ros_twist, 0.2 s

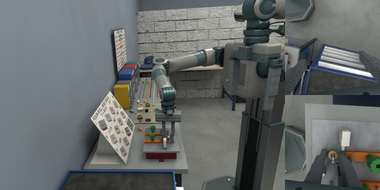R 595 76 85, 0 0 -100, 89 -46 0, 30. L 510 492 449, 0 0 -100, 0 100 0, 128. Base. Camera 994 969 684, -27 -91 -33, -95 30 -5

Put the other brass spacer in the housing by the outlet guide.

right_twist: {linear: {x: 0.005, y: -0.002, z: 0.109}, angular: {x: 0.00, y: 0.00, z: 0.00}}
right_gripper: {position: 0.030}
left_twist: {linear: {x: 0.000, y: 0.000, z: 0.000}, angular: {x: 0.00, y: 0.00, z: 0.00}}
left_gripper: {position: 0.128}
cmd_vel: {linear: {x: 0.000, y: 0.000}, angular: {z: 0.00}}
